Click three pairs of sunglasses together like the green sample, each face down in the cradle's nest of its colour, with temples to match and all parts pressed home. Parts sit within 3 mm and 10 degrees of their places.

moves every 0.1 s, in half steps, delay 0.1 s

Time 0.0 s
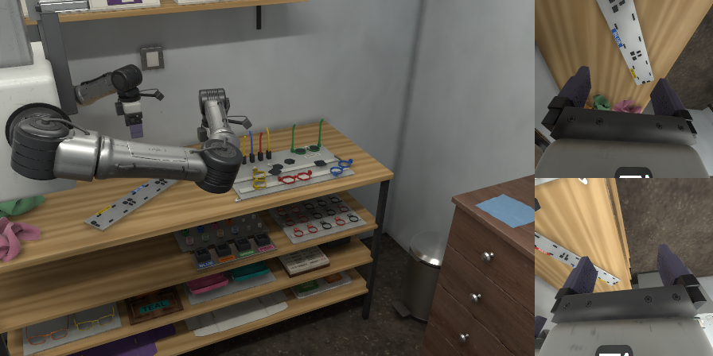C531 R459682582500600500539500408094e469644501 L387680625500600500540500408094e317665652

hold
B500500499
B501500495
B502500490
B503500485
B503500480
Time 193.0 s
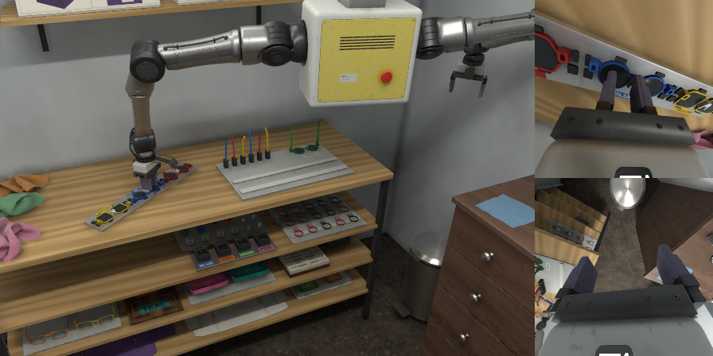C531 R683668687500600500589500455094e712585620 L393735626500600499466499406024e411613603

L502512501
L502506501
hold
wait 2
L500496500502502501496
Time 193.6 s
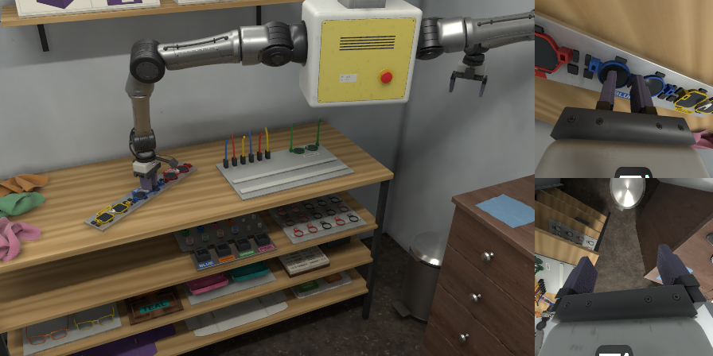C531 R683668687500600500589500455094e712585620 L393735626500600499466499406024e411613602

L500486500
L500464500
L500444500
L500428500
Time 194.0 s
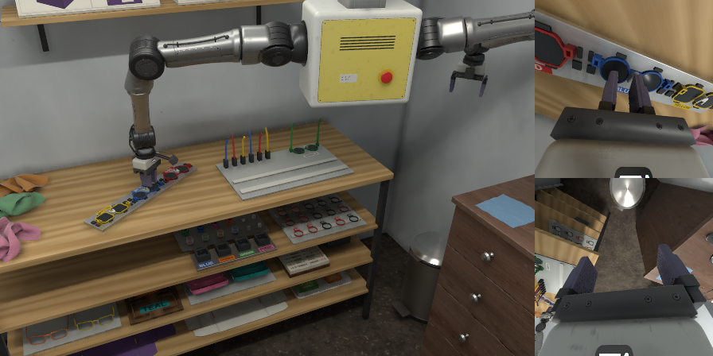C531 R684668687500600500589500455094e712585620 L393730626499600500465500406020e411610601

L502422501501498498500
L508418506501494498500
L521422511500486500500
L544438525500472500500
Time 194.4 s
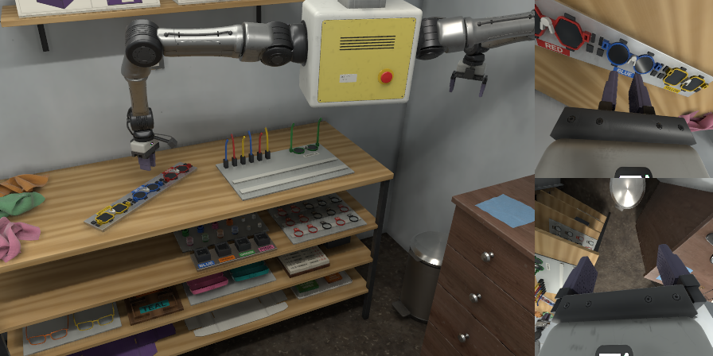C531 R684668687500600500589500455094e712585620 L394713626500600500468500405020e412597592

L566456539501458498500e507482479
L586478553499446497500
L596492559500438500500
L604500562500434500500
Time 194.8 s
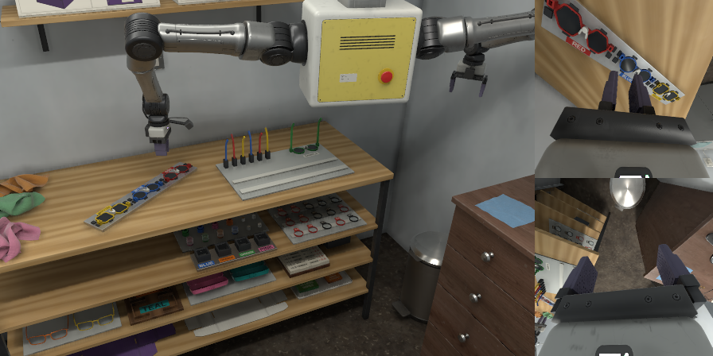C531 R684668687500600500589500455094e712585620 L409705635500600500499500400020e413592588

L604500562500432500500
L606502563501430498500
L606502563501430498500
L606500563500430500500
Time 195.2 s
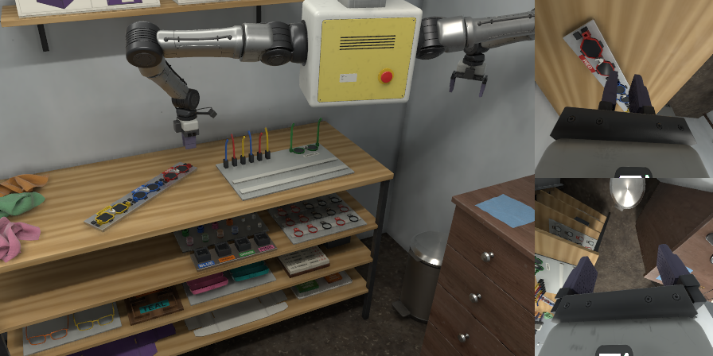C531 R684668687500600500589500455094e712585620 L431705648500600500546500411020e411599594

L605500565500430500500
L606502563501432498500
L606502563501432498500
L606500563500432500500
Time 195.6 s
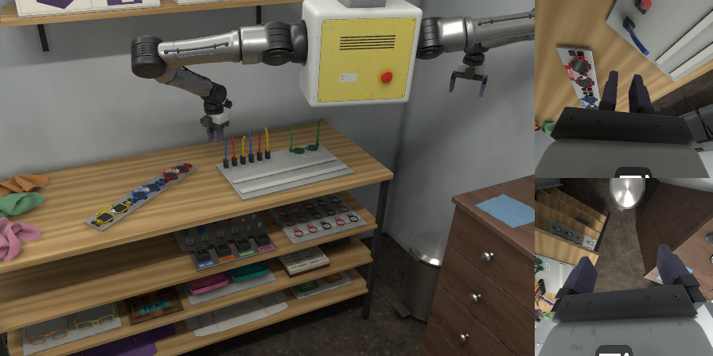C531 R684668687500600500589500455094e712585620 L453705662500600500583500444020e410611607

L605500565500430500500e520570596
L606500563500430500500e528570597
L604500562500432500500
L601500559501434498500
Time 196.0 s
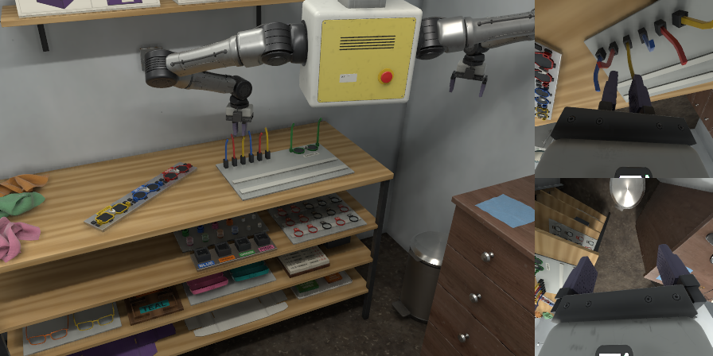C531 R683668687500600500589500455094e712585620 L475705676499600500600501491020e414626626

L594500556501438498500
L580500548500448500500
L564502539500458500500
L542500525500472500500
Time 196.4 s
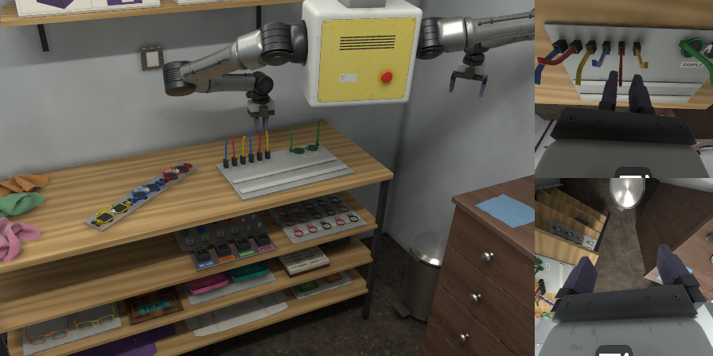C531 R684668687500600500589500455094e712585620 L494705687499600500595500531020e424641644

L522500514500484500500
L510500507501492498500
hold
L500500500500500500500
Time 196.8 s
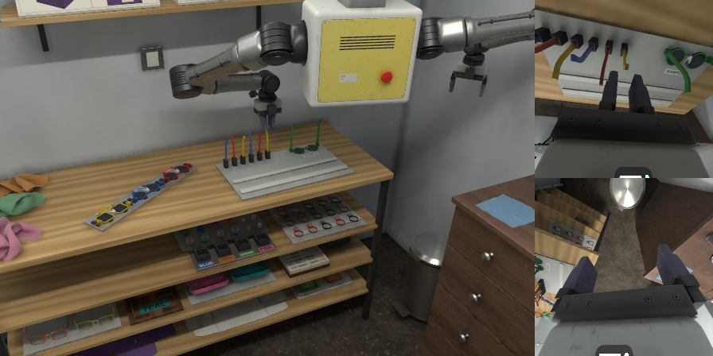C531 R684668687500600500589500455094e712585620 L498705690500600500591500542020e429645649

L498500499
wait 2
L500518500500498500500
L500538500e504510500
L500556500500498500500
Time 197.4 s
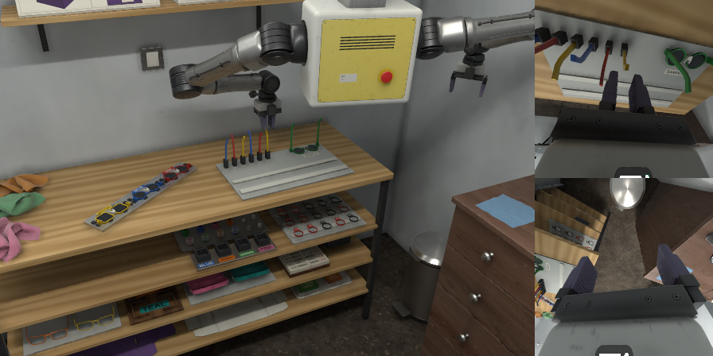C531 R684668687500600500589500455094e712585620 L498706690500600500590500543020e429645648

L499562502
L500558500
L501546498
L498526499
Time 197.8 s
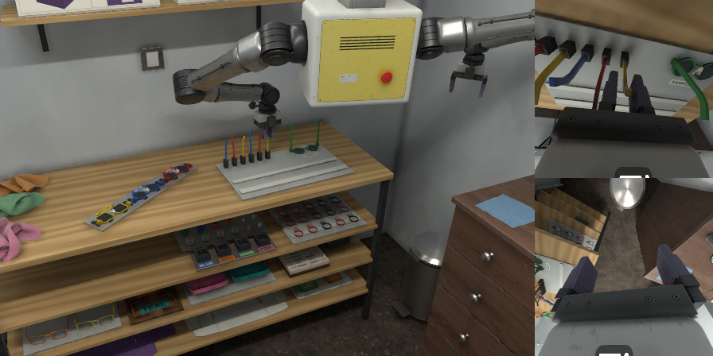C531 R684668687500600500589500455094e712585620 L498718690500600500590500543020e432650648

hold
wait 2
L500498500500500500479
hold
L500500500
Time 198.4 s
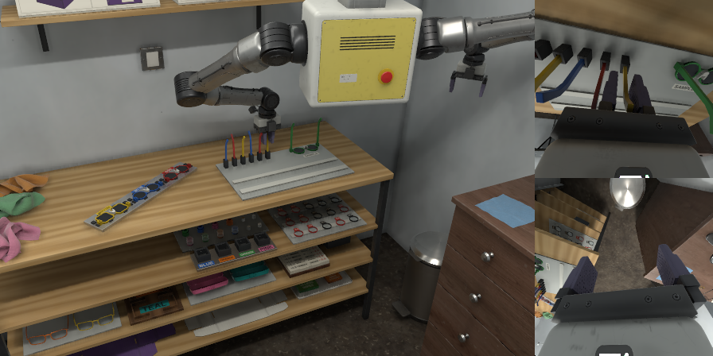C531 R684668687500600500589500455094e712585620 L498722690500600500590500543020e432651647

hold
hold
hold
L500500500
